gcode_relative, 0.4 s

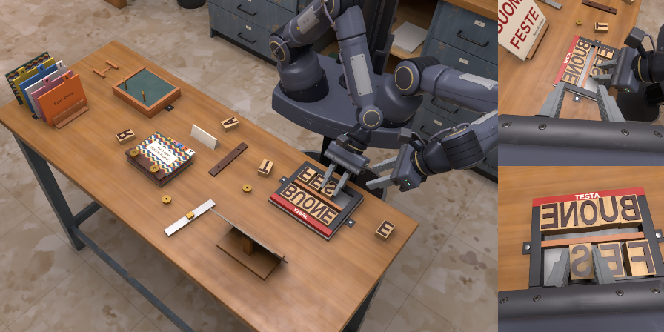R 452 80 42, 62 -18 -76, -28 -96 -1, 31. L 512 189 217, 0 -66 -75, -100 0 0, 46. Base. Camera 1305 212 1143, -58 -26 -77, -41 91 0

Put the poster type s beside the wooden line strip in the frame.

T1 G91 G1 X-0.9 Y-4.9 Z-4.2 A0.0 B0.0 C0.0 S45.8
